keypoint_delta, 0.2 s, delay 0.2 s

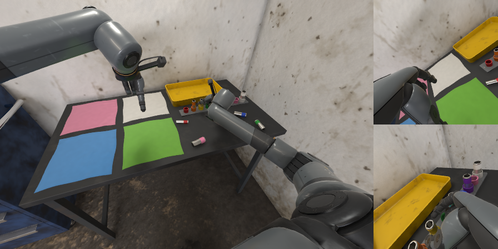R 91 450 674, -66 60 46, 68 21 70, 21, tips 17 20 123, 26 72 125, 6 43 75, -13 40 67. L -168 286 447, 0 100 0, 38 0 -92, 71, tips 17 13 122, 29 -105 124, 6 -44 75, -13 -40 67. Base. Camera 1311, 0 68 74, 100 0 0

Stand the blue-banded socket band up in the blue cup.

R512470492497499498504500504t500500500i500500500m500500499r500500500 L500500500502500495498500504t500500500i500500500m500500500r500501500
